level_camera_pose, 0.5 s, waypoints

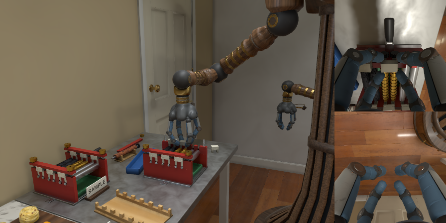R 801 584 1881, 1 100 0, -96 1 -27, 31, tips 0 -25 178, 26 0 179, 0 26 178, -26 0 179. L 63 432 1221, 2 100 0, 95 -1 31, 44, tips 0 32 178, 32 0 178, -1 -32 178, -32 0 178. Base. Camera 1309, -1 23 97, 100 3 0
R700646720501600500404501473031t500500500i500500500m500500500r500500500 L516608555502600500595499531044t500500500i500500500m500500500r500500500 B500500500

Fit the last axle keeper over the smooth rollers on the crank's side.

L516603555501600500595499531048t500502501i502500501m501498501r498500501
